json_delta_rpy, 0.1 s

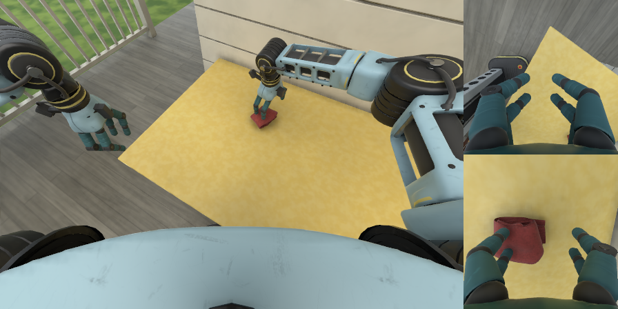R 598 -148 858, 18 -18 -97, 68 -69 26, 94, tips 19 -55 131, 19 55 131, -19 56 131, -19 -56 131. L 362 308 970, 0 0 -100, 100 0 0, 32, tips 18 25 131, 19 -24 131, -19 -24 131, -19 24 131. Base. Head 0 62. Camera 118 1 1344, 47 0 -88, 0 -100 0

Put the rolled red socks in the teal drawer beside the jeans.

{"right": {"position": {"x": -0.1, "y": 0.2, "z": 2.8}, "grip": 0.85}}
